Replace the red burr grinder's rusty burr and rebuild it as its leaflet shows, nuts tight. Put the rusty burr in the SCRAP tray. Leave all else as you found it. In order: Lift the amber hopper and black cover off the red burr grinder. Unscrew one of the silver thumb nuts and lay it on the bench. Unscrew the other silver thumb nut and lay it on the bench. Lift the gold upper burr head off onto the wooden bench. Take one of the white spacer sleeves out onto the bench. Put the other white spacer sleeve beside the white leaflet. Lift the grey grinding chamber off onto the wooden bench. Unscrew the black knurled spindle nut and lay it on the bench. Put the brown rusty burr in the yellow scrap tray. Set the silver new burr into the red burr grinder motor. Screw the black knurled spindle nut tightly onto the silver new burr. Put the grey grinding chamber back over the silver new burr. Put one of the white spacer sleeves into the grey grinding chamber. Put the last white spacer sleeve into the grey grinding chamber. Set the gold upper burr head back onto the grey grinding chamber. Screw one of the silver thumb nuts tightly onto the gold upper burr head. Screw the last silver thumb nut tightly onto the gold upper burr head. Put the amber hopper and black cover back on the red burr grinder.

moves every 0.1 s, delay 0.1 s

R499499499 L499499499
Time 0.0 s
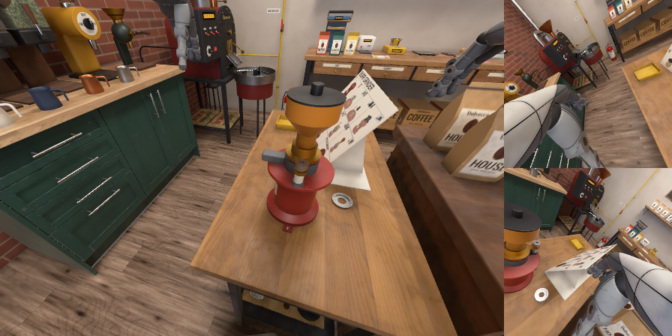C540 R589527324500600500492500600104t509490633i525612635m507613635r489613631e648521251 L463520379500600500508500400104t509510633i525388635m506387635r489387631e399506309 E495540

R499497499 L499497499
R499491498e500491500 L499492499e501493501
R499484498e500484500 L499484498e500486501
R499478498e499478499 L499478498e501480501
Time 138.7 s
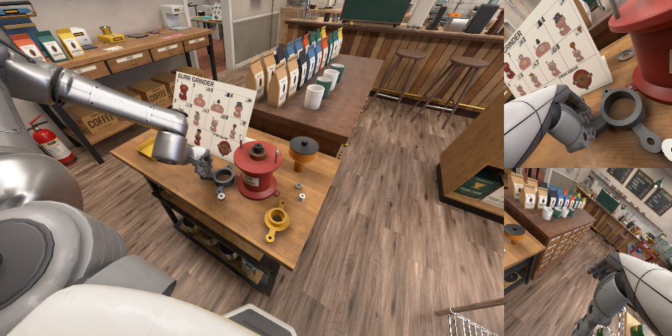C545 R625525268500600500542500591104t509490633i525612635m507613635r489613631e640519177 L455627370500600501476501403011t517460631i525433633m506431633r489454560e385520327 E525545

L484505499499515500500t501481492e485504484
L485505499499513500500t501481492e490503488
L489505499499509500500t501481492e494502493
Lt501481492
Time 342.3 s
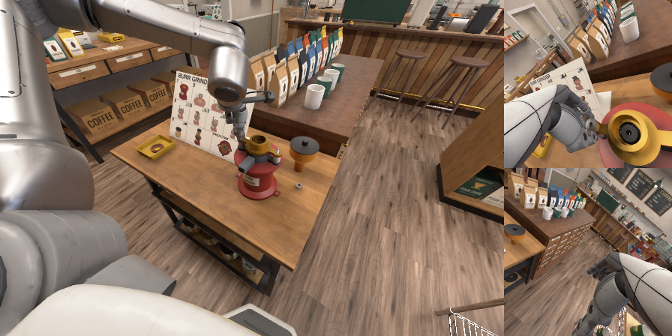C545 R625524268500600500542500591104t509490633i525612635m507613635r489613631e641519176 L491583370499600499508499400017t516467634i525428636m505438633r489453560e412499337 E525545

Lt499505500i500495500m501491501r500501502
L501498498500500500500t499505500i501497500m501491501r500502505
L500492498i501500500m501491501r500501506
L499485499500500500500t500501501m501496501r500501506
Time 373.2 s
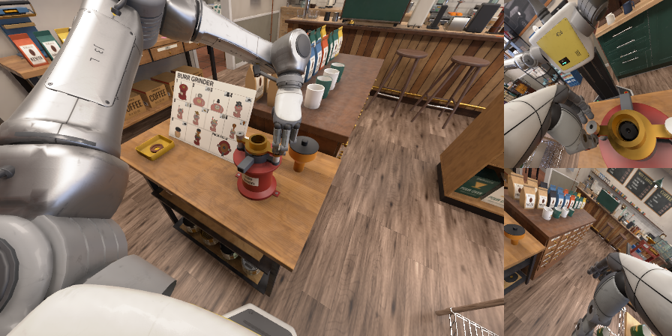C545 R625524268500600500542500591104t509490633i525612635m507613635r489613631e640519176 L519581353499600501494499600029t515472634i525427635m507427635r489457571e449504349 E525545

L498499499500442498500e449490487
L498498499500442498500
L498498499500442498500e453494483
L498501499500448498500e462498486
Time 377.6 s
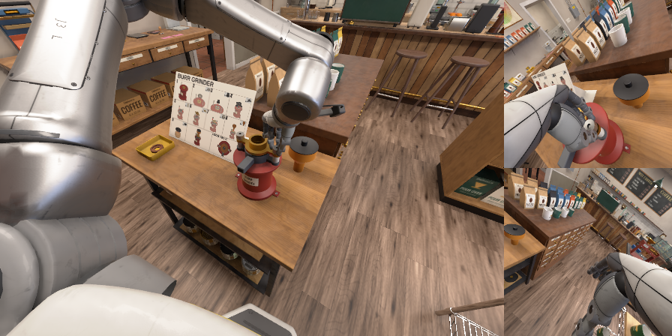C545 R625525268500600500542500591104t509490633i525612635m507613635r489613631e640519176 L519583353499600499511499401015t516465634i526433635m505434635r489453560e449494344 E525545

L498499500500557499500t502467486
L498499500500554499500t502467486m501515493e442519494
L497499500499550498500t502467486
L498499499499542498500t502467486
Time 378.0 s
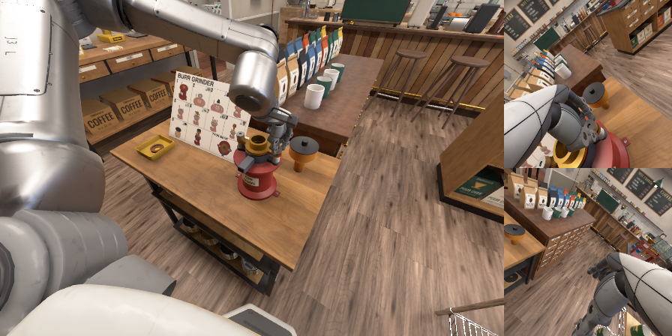C545 R625525268500600500542500591104t509490633i525612635m507613635r489613631e640519176 L519583352498600500434499425016t516465634i526433635m506434635r489453560e424500342 E525545

L498499500500530498500t502467486
L498499500500515498500t501467486
Lt501467486
Lt501467486
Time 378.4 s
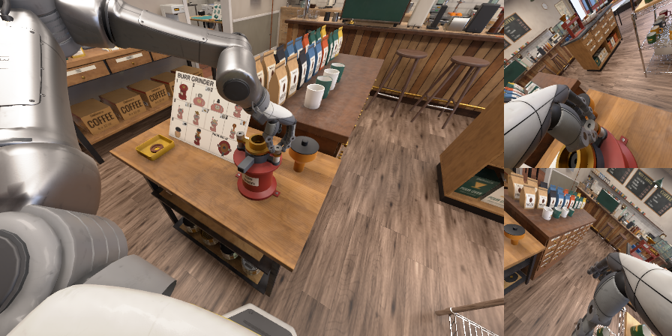C545 R625525268500600500542500591104t509490633i525612635m507613635r489613631e640519176 L518583353500600501411500454016t516465634i526433635m506434635r489453560e413507341 E525545

Lt500472489i497515494m500513494
Lt500484495i498509497m500508497
L499499499499499500500t500497500i500502500m500501500
Lt500501500i500499500m499500500
Lm500500499
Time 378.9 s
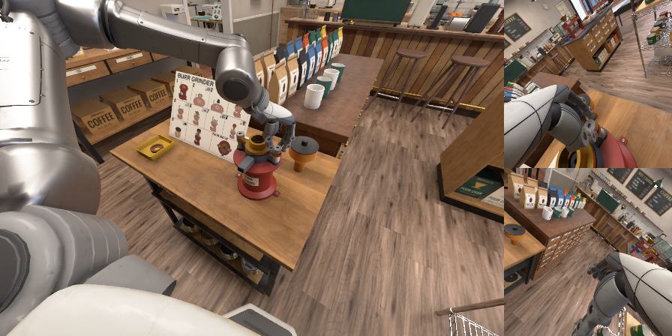C545 R625525268500600500542500591104t509490633i525612635m507613635r489613631e640519176 L518582353500600500412500453018t516467635i527432636m506433636r489453560e413507341 E525545

L499499499500495500500t500500499m500500499
L499497499500483500500i500499500m500499500e512484498
L500495498500469500500t500503500i500496500m500496500
L501495497501458501500t499505500i499494500m501494500r500502504
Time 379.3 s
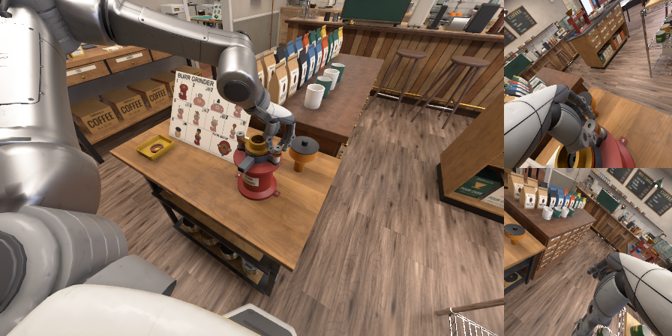C545 R625525268500600500542500591104t509490633i525612635m507613635r489613631e640519176 L518582352500600499421499438021t516468634i527430636m506431636r489453560e417502341 E525545

L501496499501450501500r500503507
L501497500501445501500t500502500i499499500m501499500r500503507
L501498500501443501500r500501506e566484504
L500499499501443501500t500499500i500502500m500501500r500500504
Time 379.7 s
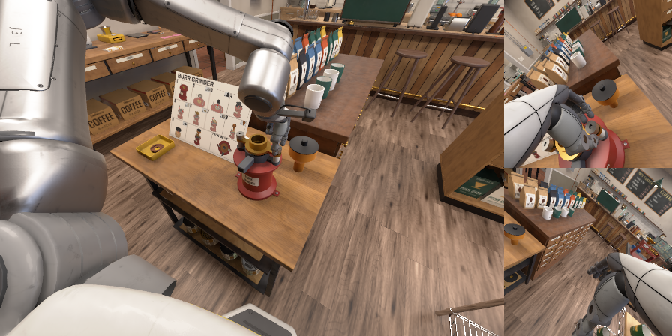C545 R625525268500600500542500591104t509490633i525612635m507613635r489613631e640519176 L519581352501600498486499401030t515473634i526426636m507426635r489457568e440494343 E525545

L500499499501443502500i500501500e560497501
L499500499500443502500
L499500499500442501500r500500501
L499500500500443501500e535513504
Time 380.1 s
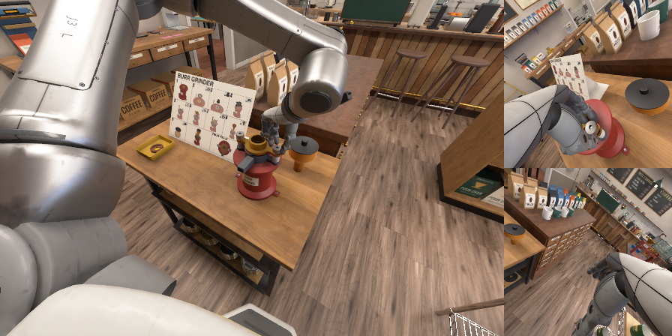C545 R625525268500600500542500591104t509490633i525612635m507613635r489613631e640519176 L519580352501600499558499419029t515472634i526427636m507427635r489456571e456493343 E525545

L499500500500443501500e528510502
L499500500499443501500e522507500
L499500500499442500500
L499500500500443500500e500515508
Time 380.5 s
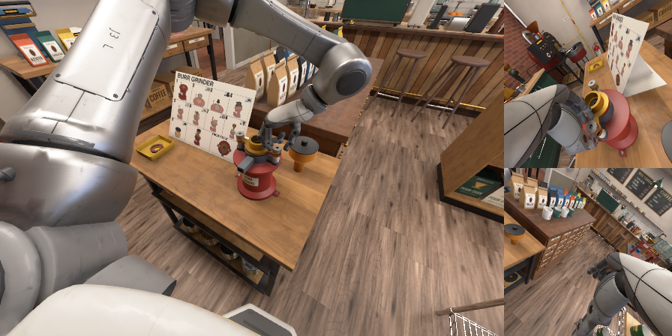C545 R625525268500600500542500591104t509490633i525612635m507613635r489613631e640519176 L519581352500600500600500492029t515472634i526427636m507427635r489457571e468497344 E525545

L497501501499443500500
L497500500499443499500
L498500500499442499500
L498499500499442499500
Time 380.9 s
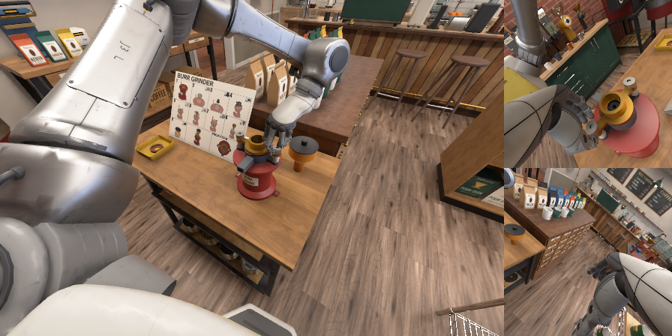C545 R625524268500600500542500591104t509490633i525612635m507613635r489613631e640519176 L519581353500600501571499570029t515472634i526427636m507427635r489457571e463503347 E525545

L498499499499443499500
L497500499500443499500
L497500500500442499500e451495494
L498498499500442498500
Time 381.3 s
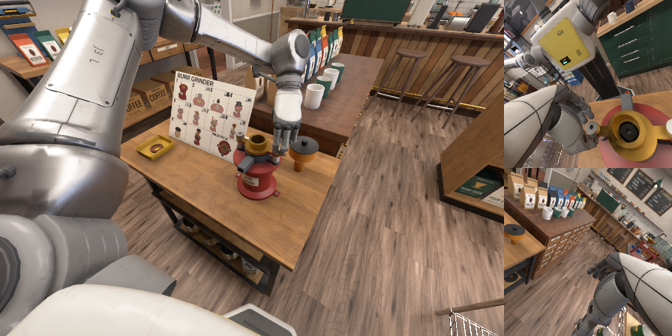C545 R625524268500600500542500591104t509490633i525612635m507613635r489613631e640519176 L519581353499600501492499600029t515472634i526427636m507427635r489457571e446505349 E525545

L498499499500445498500
L498502499499454498500
L499505499500466498500
L499504500500481498500
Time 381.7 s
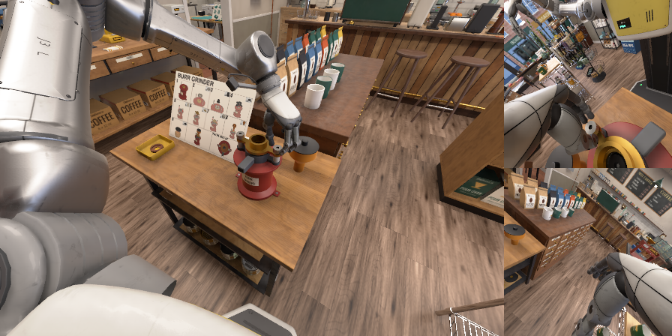C545 R625524268500600500542500591104t509490633i525612635m507613635r489613631e640519176 L519582353498600500420499559029t515472634i526427636m507427635r489457571e426500343 E525545

L499500500
hold
hold
Lt500499500i500503500m500502500
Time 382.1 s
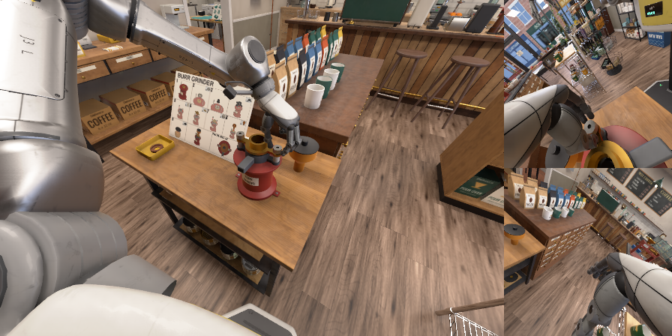C545 R625524268500600500542500591104t509490633i525612635m507613635r489613631e640519176 L518582353500600500414500551029t515472634i526427636m507427635r489457571e424500342 E525545

Lt501496500i500506500m500505500
Lm500505500
Lt501496500i500506500m500505500
Lt500501500i500506500m500505500
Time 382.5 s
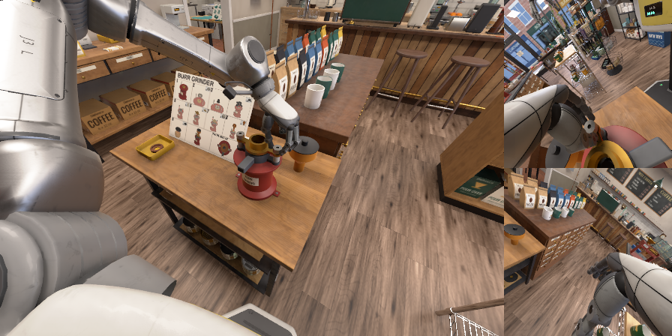C545 R625524268500600500542500591104t509490633i525612635m507613635r489613631e640519176 L518582353500600500414500551021t515469634i526432636m507431636r489457571e424500342 E525545

Lt500494498i499504498m500504498
Lt502480494i498509496m499509496r500500497
Lt504468488i497515494m499514493
L498499500500503500500t504466486i497516494m499515493r500500497
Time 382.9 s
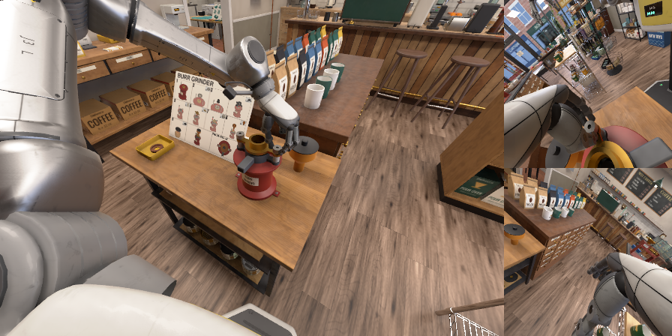C545 R625524268500600500542500591104t509490633i525612635m507613635r489613631e640519176 L518582353500600500414500551017t516467634i526434635m506433635r489456570e423500342 E525545

L499499500500514500500t504467486i497517493m499516492r500500497
L499499500500527500500t503468486i497518493r500500497
L499499500500540500500t503468486r500500497
L499500500501550500500t503469487r500499497
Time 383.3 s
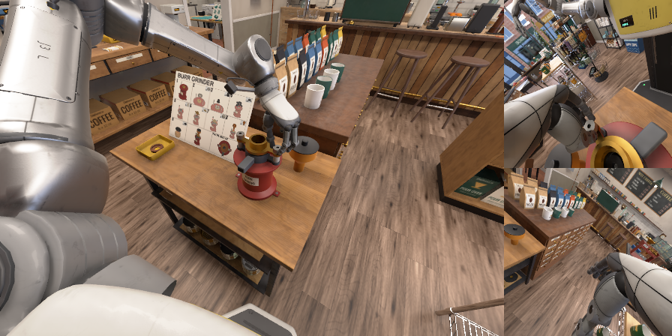C545 R625524268500600500542500591104t509490633i525612635m507613635r489613631e640519176 L518582353500600500439500579016t516466633i526434635m505434635r489456565e431504346 E525545

L499499500500554500500t503469487r500499497
L500499500500555501500t503469487i497519493r500499497e553506509
L500500500500555501500t503469487
L500499500501555501500t502469487r500499498
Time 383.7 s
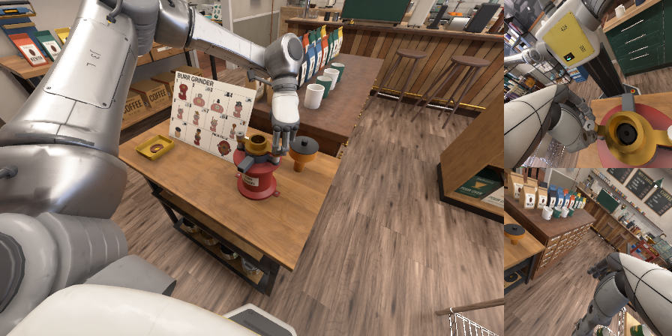C545 R625525268500600500542500591104t509490633i525612635m507613635r489613631e640519176 L518583353501600500506500600016t516466633i527434635m505434635r489455562e445507350 E525545

L499500500501555501500t502469487
L499500499501555501500t502469487r500499499e537494494
L499499499501555501500t502469487
L499499499501555501500t502468487
